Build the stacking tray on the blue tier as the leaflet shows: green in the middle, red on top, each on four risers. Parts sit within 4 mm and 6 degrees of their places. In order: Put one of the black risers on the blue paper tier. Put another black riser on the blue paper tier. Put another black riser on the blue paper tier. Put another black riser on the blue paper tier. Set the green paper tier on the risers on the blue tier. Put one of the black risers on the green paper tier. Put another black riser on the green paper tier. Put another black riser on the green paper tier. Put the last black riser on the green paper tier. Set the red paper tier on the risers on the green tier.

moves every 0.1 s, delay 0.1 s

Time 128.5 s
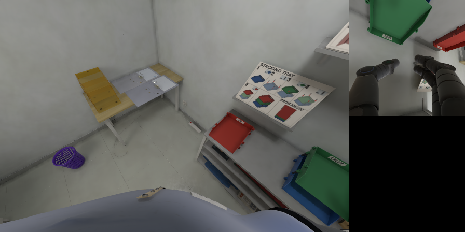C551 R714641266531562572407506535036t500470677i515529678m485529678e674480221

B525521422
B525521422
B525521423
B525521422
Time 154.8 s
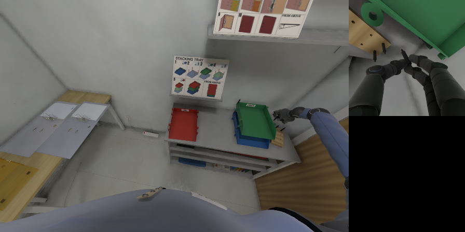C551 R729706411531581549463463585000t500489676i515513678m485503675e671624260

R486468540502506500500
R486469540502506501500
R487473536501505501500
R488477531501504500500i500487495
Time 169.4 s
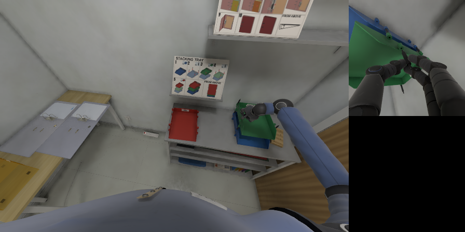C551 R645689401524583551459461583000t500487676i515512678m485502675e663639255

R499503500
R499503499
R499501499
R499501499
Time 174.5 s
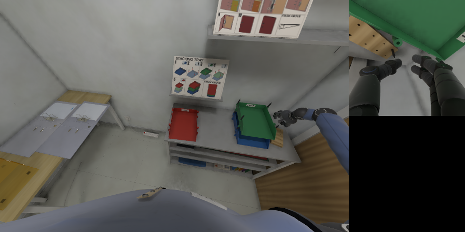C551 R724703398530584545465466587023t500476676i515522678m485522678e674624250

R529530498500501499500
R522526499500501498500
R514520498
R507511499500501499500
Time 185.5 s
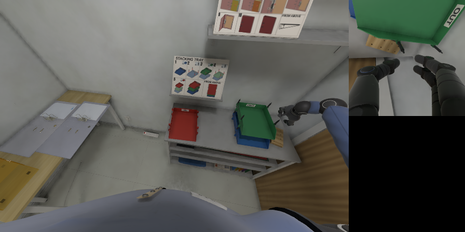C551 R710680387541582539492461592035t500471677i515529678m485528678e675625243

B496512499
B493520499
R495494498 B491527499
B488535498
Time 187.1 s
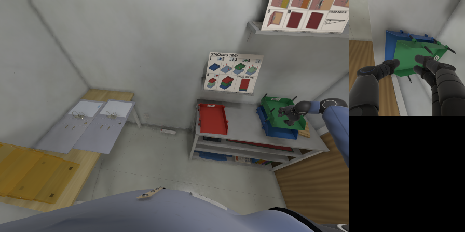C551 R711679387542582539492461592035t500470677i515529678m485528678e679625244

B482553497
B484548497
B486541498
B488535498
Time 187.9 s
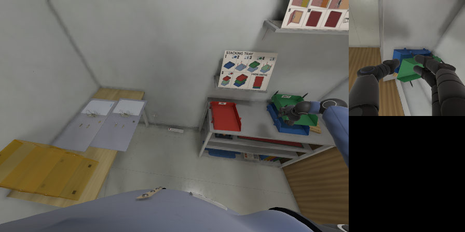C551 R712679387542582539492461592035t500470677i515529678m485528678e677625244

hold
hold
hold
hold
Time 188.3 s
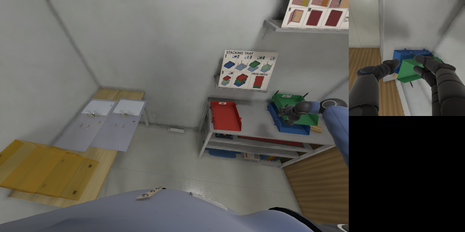C551 R710680387541582539492461592035t500470677i515529678m485528678e674625243

hold
R497500500500499500500
R494504504499498499500
R489507507498496498500
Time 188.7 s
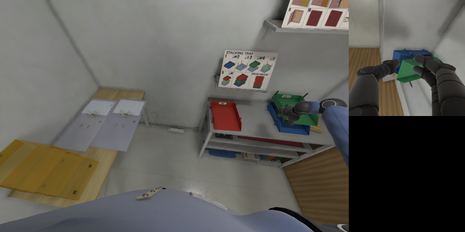C551 R710680388541582539491461592035t500470677i515529678m485528678e675625244

R484510511497494497500e492510510
R479512514496492496500e489514513
R474515517495490496500e488514515
R470518519495488495500e487515516
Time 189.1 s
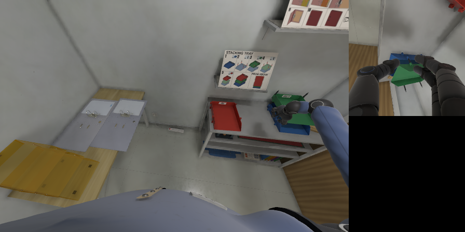C551 R703686393541583538480467592035t500470677i515529678m485528678e671629248

R465520522494486494500e485516519
R460521525494485493500e482517522
R456520527493484492500e480516524
R452519528493483492500e479516526
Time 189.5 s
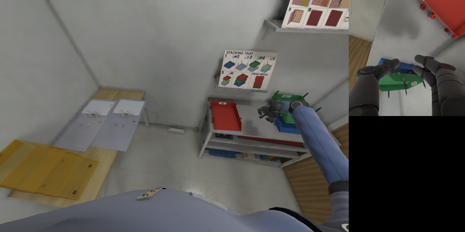C551 R687696404540583539457479588035t500470677i515529678m485528678e665636256

R448518529493482492500e478515527
R445517530492482491500e476515528
R442515530492481490500e474514530
R442512529492481490500e475511529
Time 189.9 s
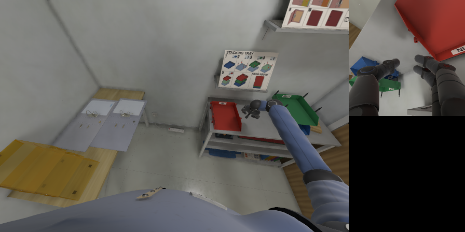C551 R665705417540583539433497574035t500470677i515529678m485528678e654644269

R439511528492480490500e474510530
R439507527492481491500e474508529
R441505524492482491500e474506528
R444502523493482491500e475504527
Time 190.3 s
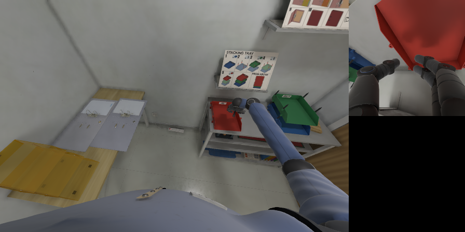C551 R639710430540582540415517551035t500470677i515529678m485528678e642649281

R447501520494483491500e477504524
R451498517494485492500e479502523
R455498514495487492500e480501521
R460497513496488493500e483499519
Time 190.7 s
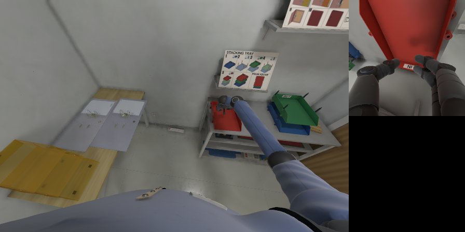C551 R617711439541581542409532526035t500470677i515529678m485528678e631651292

R467497510496490494500e485499516
R474497508497492495500e488499513
R480497505498494497500
R487497502499496498500
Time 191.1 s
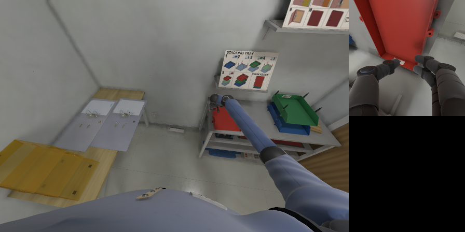C551 R604710444542580543410541511035t500470677i515529678m485528678e625652299

R494497501
hold
hold
hold
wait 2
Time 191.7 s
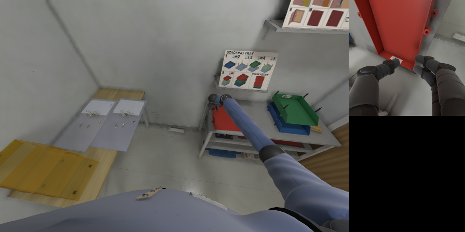C551 R602710444542580543410542509035t500470677i515529678m485528678e624651300

R498499499
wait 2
R499499500
R499506501
R498515503
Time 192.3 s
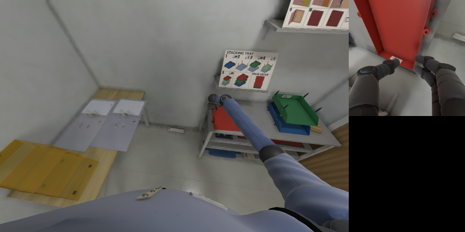C551 R602710444542580543410542509035t500470677i515529678m485528678e624651300

R498523506
R498526508
R499522506
R499514503
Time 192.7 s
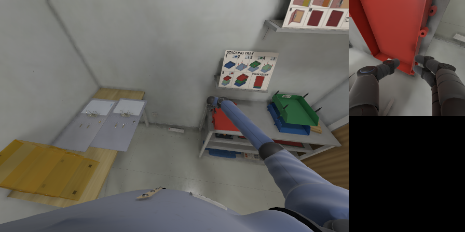C551 R601720447542580543410543509035t500470677i515529678m485528678e623649304

R499505500
hold
hold
hold
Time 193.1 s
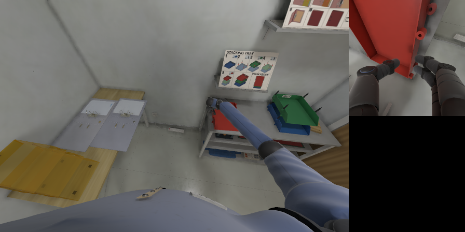C551 R601724448542580543410542509035t500470677i515529678m485528678e623648304

hold
hold
R498498500
hold
hold
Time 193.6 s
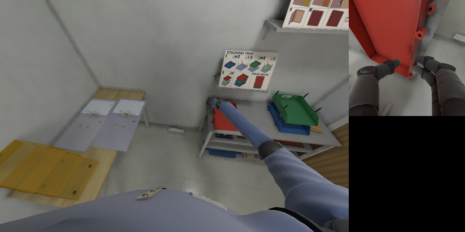C551 R601724448542580543410542509035t500470677i515529678m485528678e623648304

R498499499
hold
hold
R499504498499500500500
R498511498
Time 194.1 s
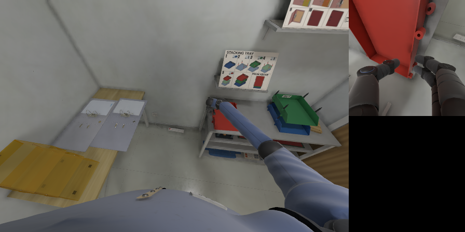C551 R601725448542580543410542509035t500470677i515529678m485528678e623648305

R497516498
R498518499
R499517500
R500515500
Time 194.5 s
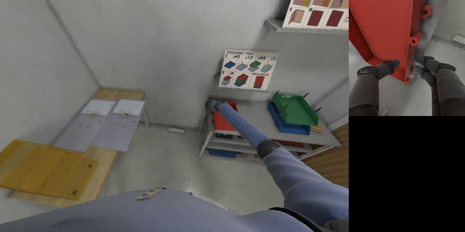C551 R601732448542580542410543509035t500470677i515529678m485528678e622648305

R500511500
R500508499
hold
R499499499
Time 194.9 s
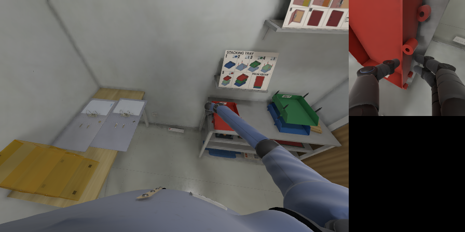C551 R601738448542580542410543509035t500470677i515529678m485528678e620648306

hold
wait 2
Rt500506500i500494500m500494500
hold
Rt500506500i500494500m500494500
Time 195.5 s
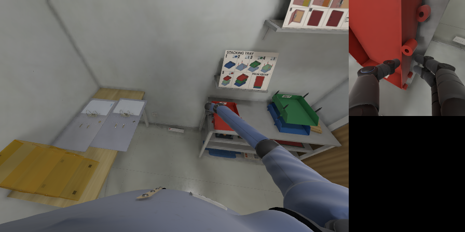C551 R601738448542580543410542509030t500473677i515526678m485526678e621648306

Rt500506500i500494500m500494500
Rt500506500i500494500m500494500
Rt500506500i500494500m500494500
Rt500506500i500494500m500494500
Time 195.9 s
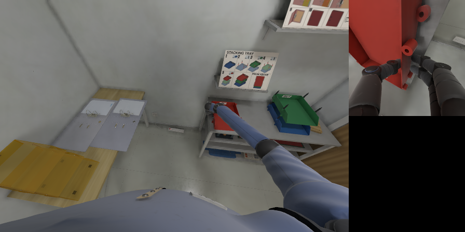C551 R601738448542580543410542509016t500481677i515519679m485519678e621648306

Rt500506500i500494500m500494500
Rt500506500i500494500m500494500
Rt500506499i500499499m500494499
Rt500500499m500494500
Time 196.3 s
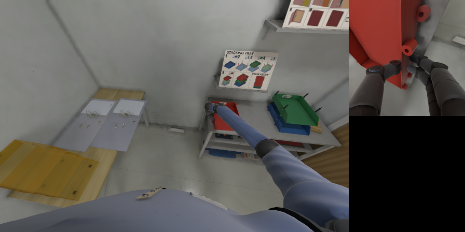C551 R601738448542580543410542509005t500486677i515515679m485512679e621648306

Rt500509496i500491496m500494497
Rt500517492i500483494m500489495
Rt500524488i500479492m500485492
hold
hold
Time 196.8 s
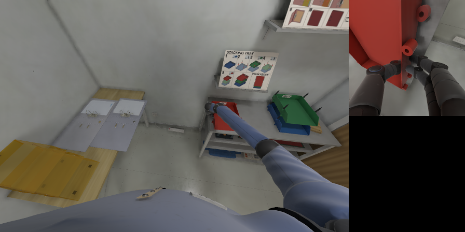C551 R601738448542580542410542509000t500488676i515514678m485508677e620648306

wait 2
R499497499
R499495499501501499500
R499492499
R499488499
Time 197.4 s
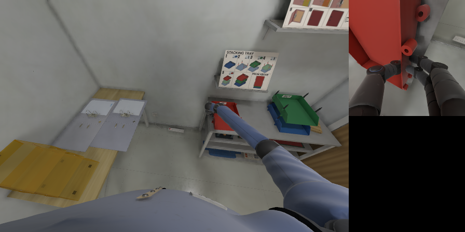C551 R601737448542580543410542510000t500489676i515514678m485508677e621648306

R499484499
R499481499
R498475499
R498469499
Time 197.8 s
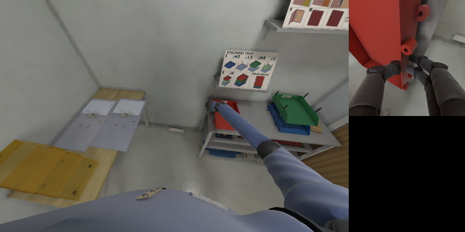C551 R601731448541580543409541510000t500488676i515514678m485508677e622648305

R499467499
R500468500
R499470500
R498476499
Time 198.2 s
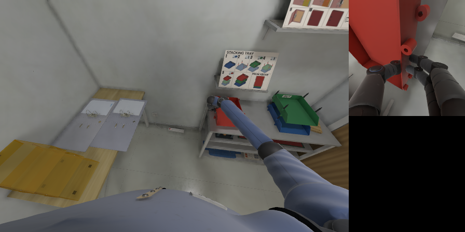C551 R601718448541581543409541510000t500488676i515514678m485508677e623649304

R498484499500500498500
R499492499
R499496499
hold
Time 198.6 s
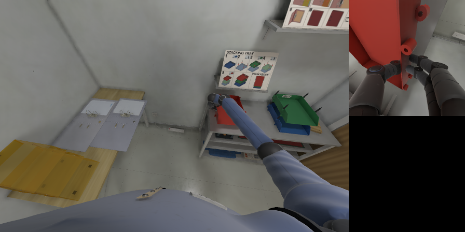C551 R601713448541580543409541510000t500488676i515514678m485508677e622650303

hold
R499492493500500498500
R499485486
R500478479500500498500
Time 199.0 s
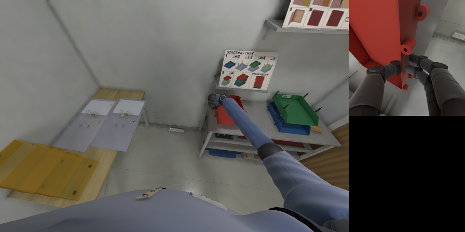C551 R601711446541580543409541510000t500488676i515514678m485508677e622650302

R500472474
R501469470
R501467468
R501466467
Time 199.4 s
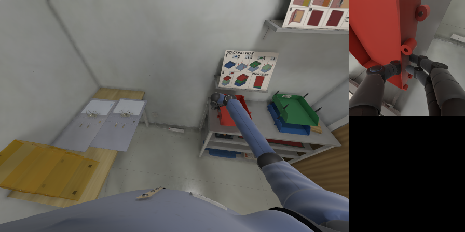C551 R602700435541580544409541509000t500488676i515514678m485508677e621658293

R500466467
R500466467
R500466468
R501466468
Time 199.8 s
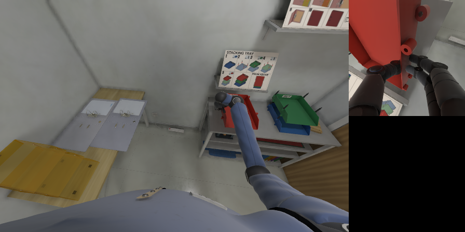C551 R603686421540581544409540509000t500488676i515514678m485508677e608672282

R501468470
R500473475
R499480482
R499489490500501497500
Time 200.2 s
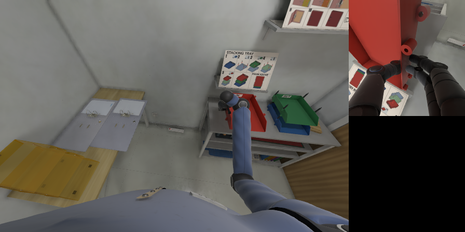C551 R604674409540581544409540509000t500488676i515514678m485508677e589681276

hold
hold
hold
hold
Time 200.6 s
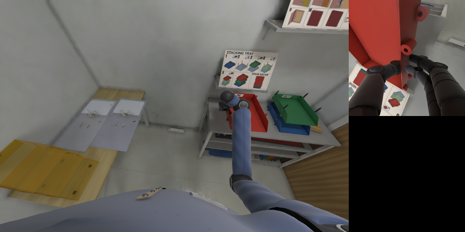C551 R604673408541580543409541510000t500488676i515514678m485508677e588682275

B501497499
B504491498
R501498499500500498500 B506485496
B509479494
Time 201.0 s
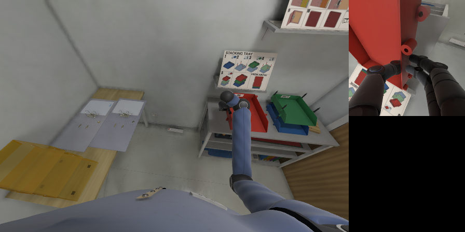C551 R605673408542580543410542510000t500488676i515514678m485508677e588682275

B512473492
B514467491
B515463490
B517458488
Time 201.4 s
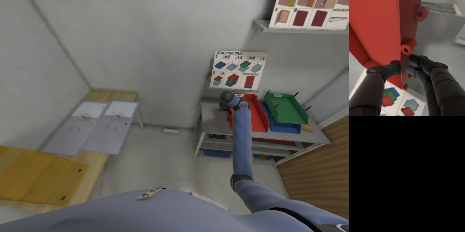C551 R605673408542580543410542510000t500488676i515514678m485508677e587681275

B518454487
B520451487
B521449486
B521447485
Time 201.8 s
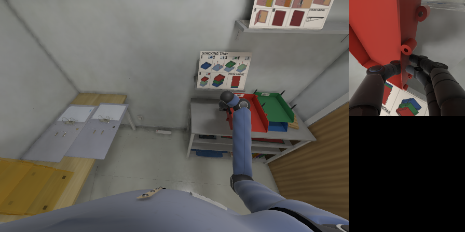C551 R605673408542580543410542510000t500488676i515514678m485508677e586681275

R498497499 B521447486
Ri500479491m500487494 B521448486
B521449486
B521450486
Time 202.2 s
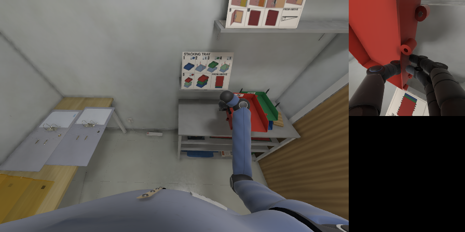C551 R604673408542580543410542510000t500488676i515514678m485508677e585681275

B520452487
B518456488
B516460489
B514465490
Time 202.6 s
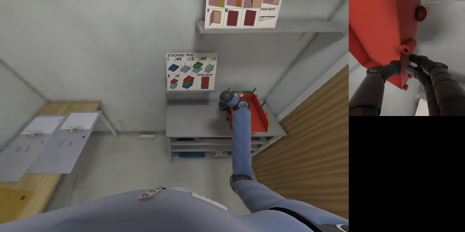C551 R604673408542580543410542510000t500488676i515514678m485508677e585681275

B512470491
B510476493
B507482495
B505488497
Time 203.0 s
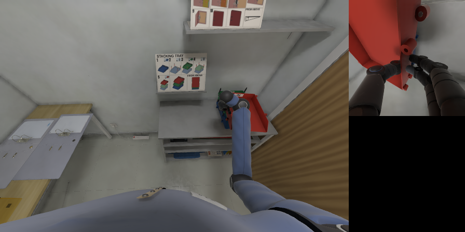C551 R603673408542580543410542510000t500488676i515514678m485508677e586681275

B502495499
hold
hold
hold
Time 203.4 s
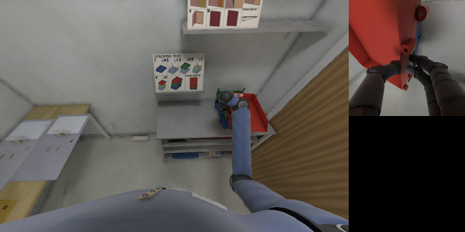C551 R603673408542580543410542510000t500488676i515514678m485508677e588682275

hold
R503498507
R504498516500499498500
R506497525500498498500
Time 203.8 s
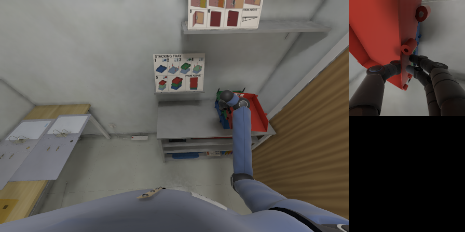C551 R605673410542580543410542510000t500488676i515514678m485508677e589681276

R509497531500497498500
R512496539500495498500
R513497544500494499500
R514496542500494499500
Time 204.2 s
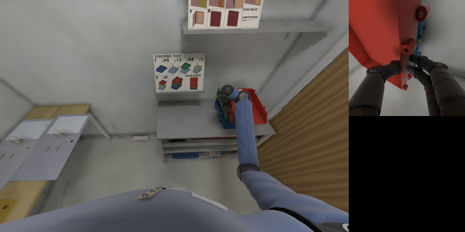C551 R610673426540580545410543505000t500488676i515514678m485508677e599673286

R512496537500495498500
R509496530501496498500
R506496523501497499500
R504496515
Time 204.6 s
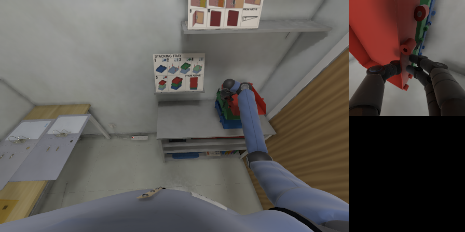C551 R615674441538580547410543499000t500488676i515514678m485508677e610662297

R501495509
R500496503
hold
hold
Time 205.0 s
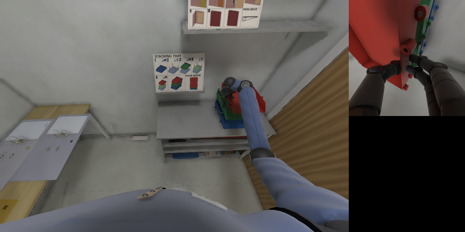C551 R616673445537580547410543498000t500488676i515514678m485508677e613658300

hold
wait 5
R499496499
hold
hold
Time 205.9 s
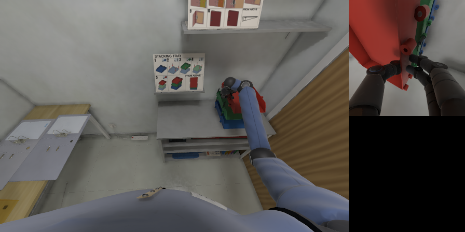C551 R616673445537580547410543498000t500488676i515514678m485508677e613658300

R498496498
hold
R498497500
R498498506
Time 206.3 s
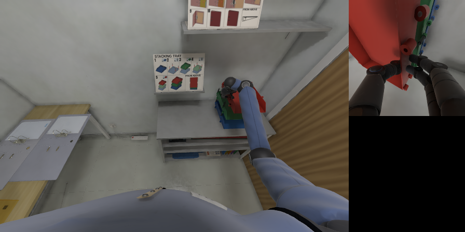C551 R616673445537580547410543498000t500488676i515514678m485508677e613658300

R499499514500500498500
R499500521
R500502525500500498500
R500502527
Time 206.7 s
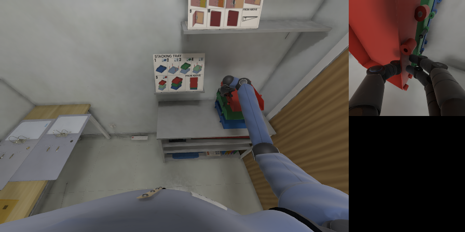C551 R617674453538580547410543498000t500488676i515514678m485508677e616653304

R499503527500500498500
R499504522
R499505516501500498500
R498504510
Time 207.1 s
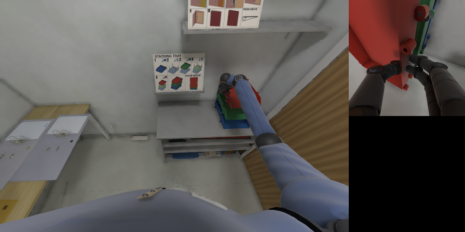C551 R617678464539580546410544499000t500488676i515514678m485508677e619643313

R498502505
hold
hold
R498497499
